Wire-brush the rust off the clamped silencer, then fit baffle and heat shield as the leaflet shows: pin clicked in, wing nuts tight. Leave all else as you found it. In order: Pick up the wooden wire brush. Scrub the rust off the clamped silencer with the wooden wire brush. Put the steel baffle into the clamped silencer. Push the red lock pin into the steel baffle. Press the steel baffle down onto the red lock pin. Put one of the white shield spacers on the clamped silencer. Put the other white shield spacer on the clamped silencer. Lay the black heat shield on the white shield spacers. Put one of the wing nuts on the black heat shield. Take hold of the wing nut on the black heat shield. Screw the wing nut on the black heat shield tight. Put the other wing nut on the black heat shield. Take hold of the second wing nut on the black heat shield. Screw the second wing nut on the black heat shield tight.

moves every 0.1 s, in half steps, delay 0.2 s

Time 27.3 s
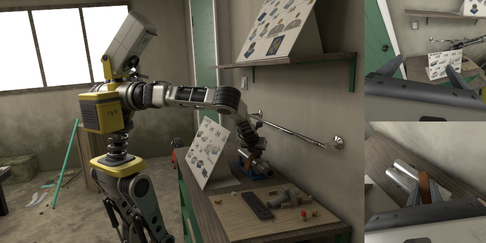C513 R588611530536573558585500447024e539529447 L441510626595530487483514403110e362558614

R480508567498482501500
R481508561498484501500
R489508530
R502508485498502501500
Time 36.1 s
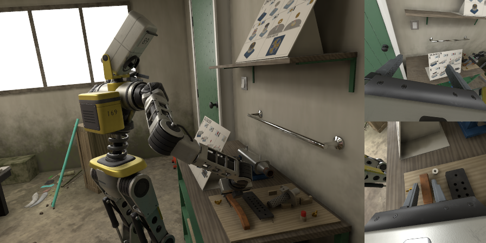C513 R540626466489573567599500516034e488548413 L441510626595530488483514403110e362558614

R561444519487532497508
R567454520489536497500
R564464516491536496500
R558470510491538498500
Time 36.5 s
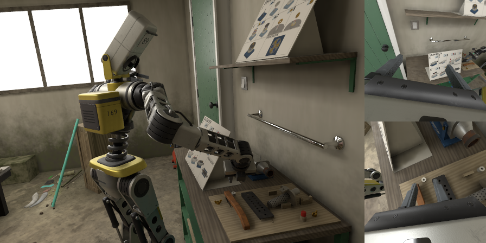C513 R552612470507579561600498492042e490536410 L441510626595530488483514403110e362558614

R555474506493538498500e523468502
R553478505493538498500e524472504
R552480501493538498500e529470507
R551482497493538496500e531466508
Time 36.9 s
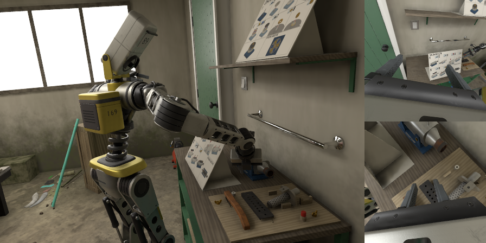C513 R564607472524582551593495465042e495530411 L441510626595530488483514403110e362558614

R548482496493538496500e530470511
R548482496493538498500e527480509
R549486491493540496500e527492509
R550490487493540496500
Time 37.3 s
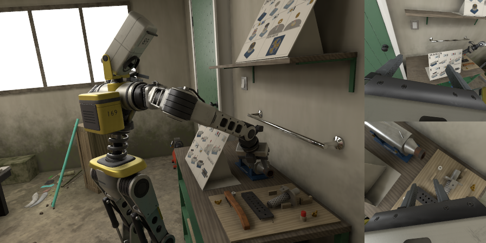C513 R574603471537584540582490444042e500524412 L441510626595530488483514403110e362558614

R550492485492538494500
R548500479492538494500
R545510476490538492500
R540522477488538493500
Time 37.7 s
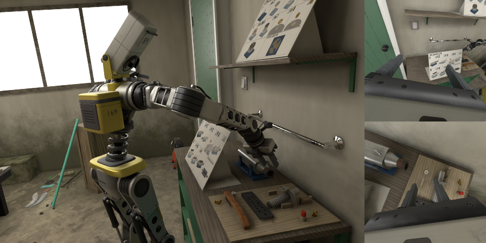C513 R586601468550584520560483422042e508524415 L441510626595530488483514403110e362558614

R532534479487536491500
R524546481485536489500
R521550484483534490500
R520540489485526491500e560494548
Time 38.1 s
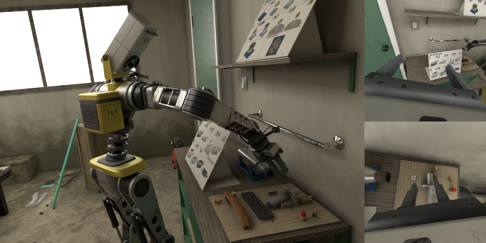C513 R593609463558581497536471411042e517527421 L441510626595530488483514403110e362558614

R516528492490518494500e548490541
R507518494495510497500
hold
hold
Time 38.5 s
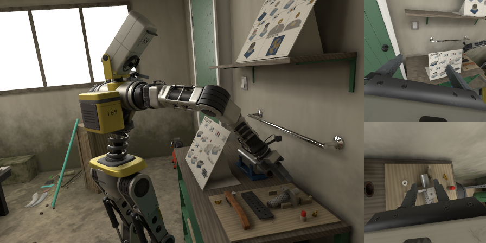C513 R596615461560578482521463410042e527526430 L441510626595530488483514403110e362558614

hold
hold
R510516497
R519532495
R525540493
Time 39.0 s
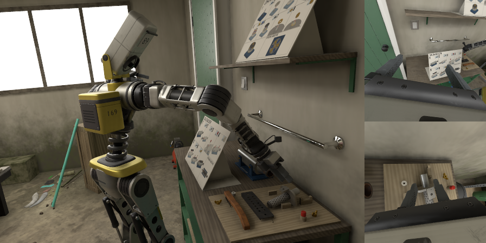C513 R597617461560578482521463410042e528526431 L441510626595530488483514403110e362558614

R527542493
R525538493
R521534494
R515526496e510516522
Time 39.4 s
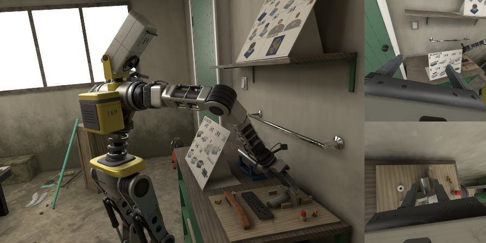C513 R602624460560578482521463410042e533527437 L441510626595530488483514403110e362558614

R509518496
R505508497
hold
hold
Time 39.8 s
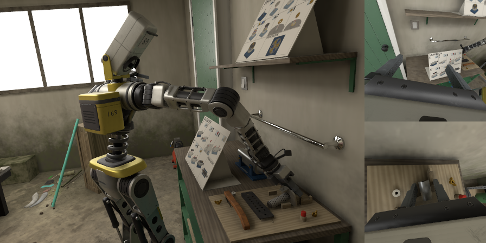C513 R605629459560578482521463410042e536530442 L441510626595530488483514403110e362558614

R500500500500500500460
hold
hold
hold
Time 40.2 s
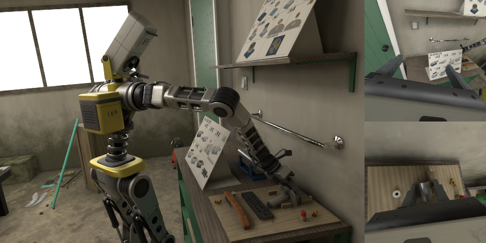C513 R605629459560578482521463410022e536530442 L441510626595530488483514403110e362558614

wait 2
R498484501
R494466500
R490452501500498500500
R485446504500496500500
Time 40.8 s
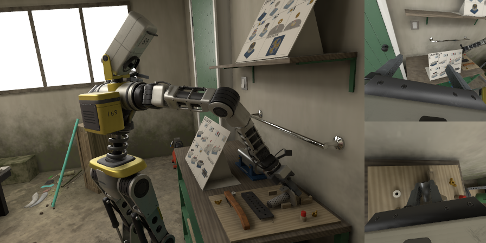C513 R605628459560578482521463410023e536530441 L441510626594530488483514403110e362558614

R476436512501492498500
R470428520503486497500e455476448
R470426537505482497500e457478455
R474430552507478496500e465482468 Le500500500
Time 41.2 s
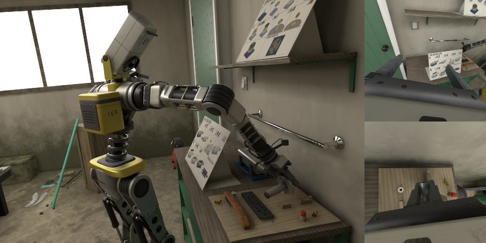C513 R601615461562577485525463410023e526525429 L441510626594530487483514403110e362558614

R478434566507476494500
R477438570507476494500
R480444565507478494500
R483454554505482497500
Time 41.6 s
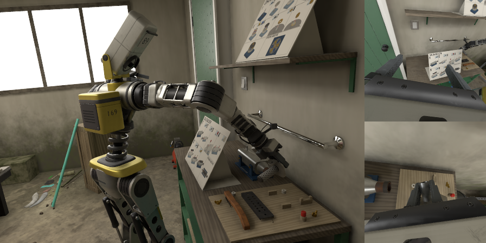C513 R595600472566575500538466414023e520522423 L441510626595530487483514403110e362558614

R489468538505488497500
R492480525504492499500
R495490512
R499496502500498500500
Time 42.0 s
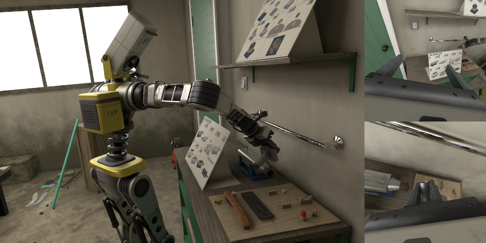C513 R592591483568573511547468417023e518521422 L441510626595530488483514403110e362558614

hold
hold
R500500500 B500500501
B500500511
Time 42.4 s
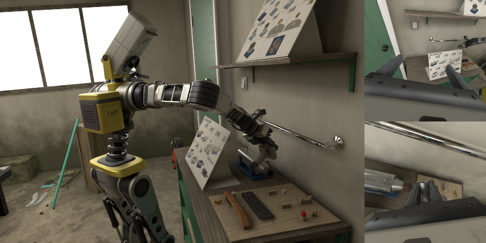C513 R592590484568573512548469418023e518521422 L441510626595530488483514403110e362558614

B500500528
R499498502 L498500500 B500500544
R499498504 L496500501 B500500549
B500500542
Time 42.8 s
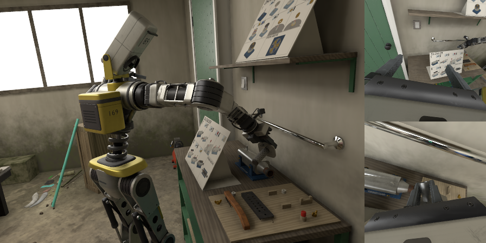C513 R593590496567573517554469422023e524521429 L432510627595530495490514402110e354558609

L500500500 B500500525
R500500496 L502500500
hold
L502500500
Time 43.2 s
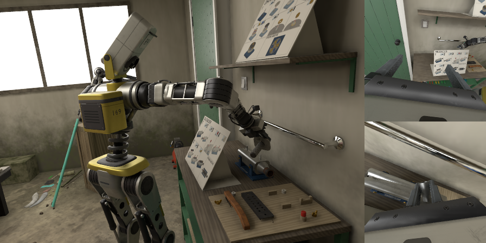C513 R593590511565573522560469427023e531521439 L422510627595530503498514401110e345558603

hold
hold
hold
R494496521502494500500
R486492546504486502500
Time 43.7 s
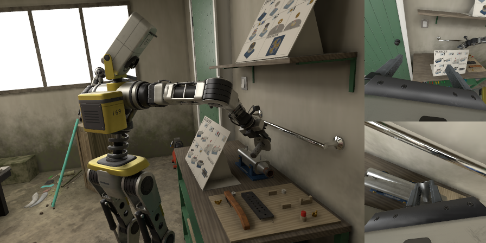C513 R593590510565573522560469427023e530521438 L422510627595530502498514401110e346558603

R475494575506480501500
R469498594508476501500
R466500604508474501500
R466498606508472499500
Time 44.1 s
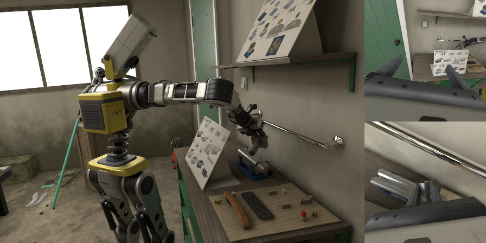C513 R590589522562572532568472433023e534522443 L422510627595530502498514401110e346558603

R466498606508470499500
R466498604508470497500
R468498604508470497500
R468498604506470497500
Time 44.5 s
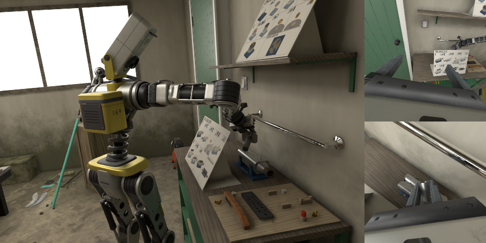C513 R583589545553569549581475447023e542525454 L422510627595530502498514401110e346558603

R470502603504470498500
R470506603502468498500
R472510603498470498500e524506580
R476516601496472498500
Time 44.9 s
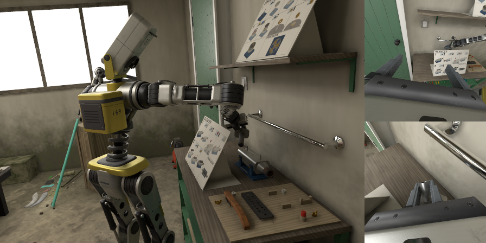C513 R576590568542566563591475466023e548529468 L422510627595530502498514401110e346558603

R482524598490474499500
R483538592484474500500
R490554581480478498500
R497570567476480498500
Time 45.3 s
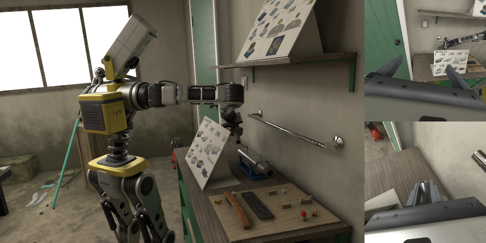C513 R571595590528569566595473487023e551530489 L422510627595530502498514401110e346558603

R502584544470484499500
R508590521468486497500
R510588497468488497500
R508576481472492497500
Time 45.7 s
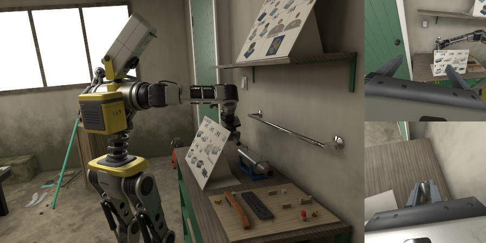C513 R571610603520581556596472506023e547534511 L422510627595530502498514401110e346558603

R506554479478494496500
R504534483485496495500
R503516490492498499500
hold
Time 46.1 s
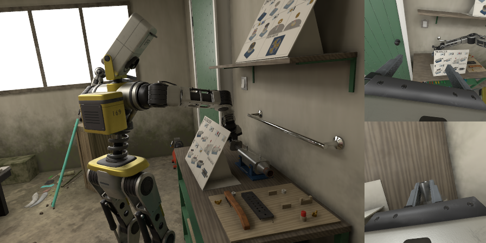C513 R573625600519589541594472517023e544540518 L422510627595530502498514401110e346558603

hold
R500498500500500498500
hold
hold
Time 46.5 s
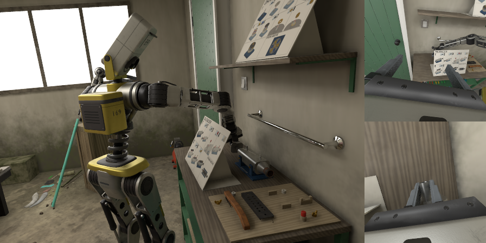C513 R573627599519590539594472518023e544541518 L422510627595530502498514401110e346558603

hold
R500498496
R499498494
R501496492
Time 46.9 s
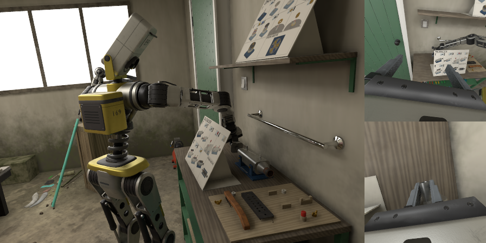C513 R573626599520590539594471518023e544540518 L422510627595530502498514401110e346558603

R501496490
R501498490
R501498490
R503498490
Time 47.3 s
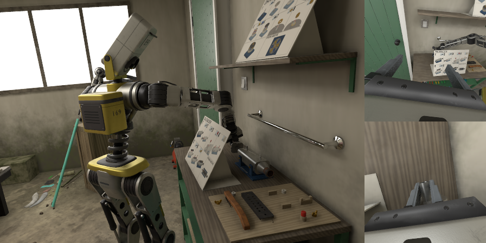C513 R573626597520590539594471518023e545540516 L422510627595530502498514401110e346558603

R503498488
R501500488
R501500488
R503498488500500498500
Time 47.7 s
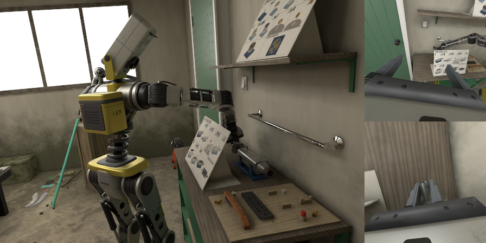C513 R573626595520590539594471518023e545539514 L422510627595530502498514401110e346558603

R503498490
R503498490500500498500
R503500488500500496500
R503498488e503490494
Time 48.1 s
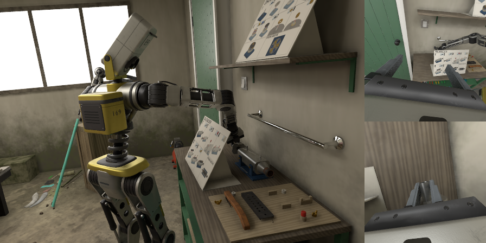C513 R574626592521589540594470518023e547538512 L422510627595530502498514401110e346558603

R501498488500500498500e503490494
R501498490502500496500e503492492
R501500488
R503500488
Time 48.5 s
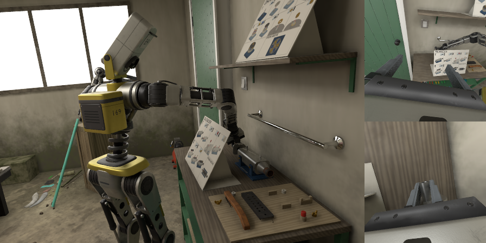C513 R574626590523588541593468518023e547537510 L422510627595530502498514401110e346558603

R503500488500500498500
R501498490500500496500
R503498490
R503498490500502498500
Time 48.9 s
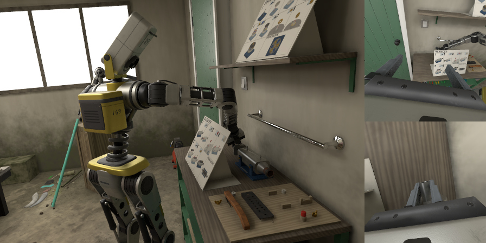C513 R575626587525588541592466518023e548536507 L422510627595530502498514401110e346558603

R503500488500500496500
R503500488500500496500
R503498488
R501498488500500498500
